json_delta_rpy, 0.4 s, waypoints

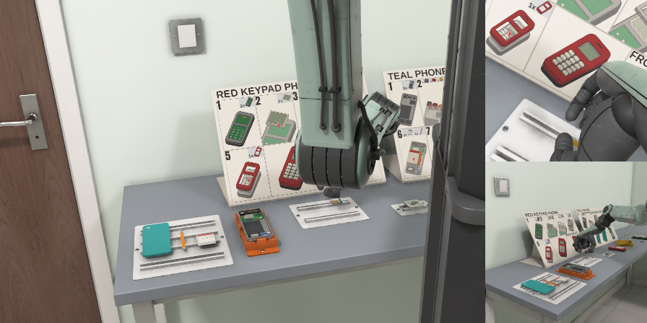R 130 -498 840, 17 9 -98, 48 -88 0, 9, tips 22 36 129, 24 76 130, 8 52 89, -13 49 80. Base. Camera 8 562 1350, 27 -89 -37, -96 -26 -6

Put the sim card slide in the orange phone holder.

{"arm": {"position": {"x": -36.0, "y": -27.4, "z": -3.2}, "rotation": {"roll": 0.0, "pitch": 0.2, "yaw": -8.7}, "thumb": {"thumb_x": 0.2, "thumb_y": 0.0, "thumb_z": 0.3}, "index": {"index_x": 0.5, "index_y": 0.1, "index_z": 0.2}, "middle": {"middle_x": 0.0, "middle_y": -0.1, "middle_z": -0.4}, "ring": {"ring_x": 0.0, "ring_y": 0.0, "ring_z": 0.1}}, "base": {"forward": 0.1, "left": 0.0, "turn_left": 0.0}}
